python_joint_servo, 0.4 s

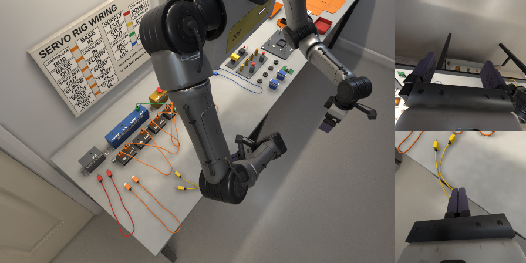R joints 36 18 -103 84 70 -103 39, 188 -134 853, -58 -53 -62, -68 73 1, 1. L joints 11 25 -32 104 27 -99 36, 403 198 944, 0 0 -100, 0 -100 0, 94. Torso joints 571. Base. Camera 339 -540 1760, -32 40 -86, 79 61 0
right.servo_j([0.636, 0.309, -1.798, 1.462, 1.217, -1.800, 0.675])
right.gripper.move(0.001)
left.servo_j([0.184, 0.431, -0.564, 1.822, 0.468, -1.731, 0.621])
left.gripper.move(0.094)
torso.move(0.571)
base.move(0.000, 0.000, 0.000)

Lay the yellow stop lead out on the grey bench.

right.servo_j([0.562, 0.176, -1.906, 1.415, 1.083, -1.782, 0.669])
right.gripper.move(0.000)
